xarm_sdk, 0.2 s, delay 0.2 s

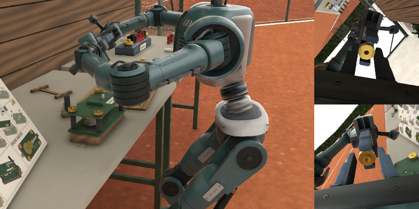R 419 -14 298, -1 100 0, 87 1 -50, 39. L 419 2 295, -1 -100 1, 51 0 86, 28. Base. Camera 143 1269 559, 6 -93 -35, -100 -7 2
right.set_servo_cartesian([419.4, -14.2, 298.3, -90.2, -60.3, 0.6])
right.set_gripper_position(299)
left.set_servo_cartesian([418.6, 2.3, 295.2, 89.5, 30.6, -0.6])
left.set_gripper_position(217)
base.move(0.0, 0.0, 0.0)

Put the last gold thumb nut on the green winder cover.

right.set_servo_cartesian([419.2, -26.3, 298.4, -90.2, -60.3, 0.6])
right.set_gripper_position(326)
left.set_servo_cartesian([418.5, 2.4, 295.5, 89.5, 30.6, -0.6])
left.set_gripper_position(147)
base.move(0.1, 0.1, 0.0)
